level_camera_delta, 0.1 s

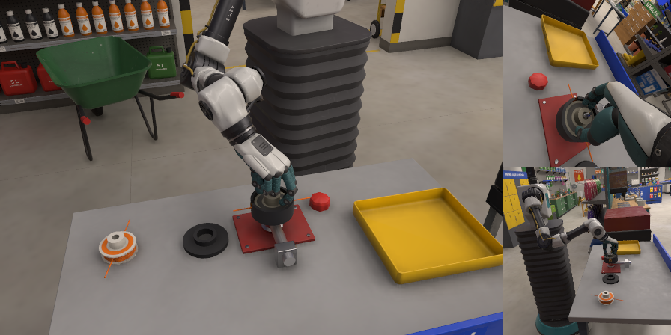R 25 536 689, 0 100 0, 85 0 -53, 43, tips 15 18 124, 24 76 126, 6 76 125, -10 40 66, -21 39 60. Base. Camera 638, -2 56 83, 100 3 0

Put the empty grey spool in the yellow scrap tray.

R500500500500500500492t500503500i500494500m500495500r500500500l500500500 B500500500
